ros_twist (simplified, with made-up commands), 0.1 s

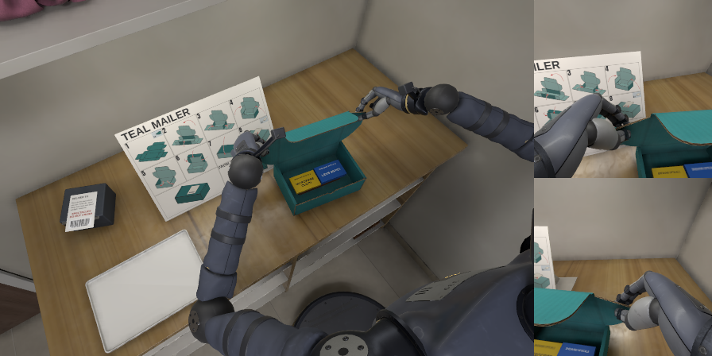R 602 -177 187, 15 56 -82, 98 -21 3, 0, tips 15 40 124, 24 51 126, 7 54 125, -10 41 57, -21 41 52. L 600 131 187, 16 -56 -82, -97 -22 -4, 0, tips 14 -41 124, 23 -53 125, 5 -54 126, -10 -42 56, -22 -42 51. Base. Camera 145 311 870, 47 -19 -86, -39 -92 -1

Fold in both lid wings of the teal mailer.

right_twist: {linear: {x: -0.034, y: 0.010, z: -0.010}, angular: {x: -0.05, y: -0.03, z: -0.70}}
right_gripper: {position: 0.001}
right_thumb: {thumb_x: 0.000, thumb_y: 0.000, thumb_z: 0.000}
right_index: {index_x: 0.000, index_y: 0.000, index_z: 0.000}
right_middle: {middle_x: 0.000, middle_y: 0.000, middle_z: 0.000}
right_ring: {ring_x: 0.000, ring_y: 0.000, ring_z: 0.000}
right_little: {little_x: 0.000, little_y: 0.000, little_z: 0.000}
left_twist: {linear: {x: -0.027, y: -0.014, z: -0.008}, angular: {x: -0.06, y: -0.01, z: 0.68}}
left_gripper: {position: 0.000}
left_thumb: {thumb_x: 0.000, thumb_y: 0.000, thumb_z: 0.000}
left_index: {index_x: 0.000, index_y: 0.000, index_z: 0.000}
left_middle: {middle_x: 0.000, middle_y: 0.000, middle_z: 0.000}
left_ring: {ring_x: 0.000, ring_y: 0.000, ring_z: 0.000}
left_little: {little_x: 0.000, little_y: 0.000, little_z: 0.000}
cmd_vel: {linear: {x: 0.000, y: 0.000}, angular: {z: 0.00}}
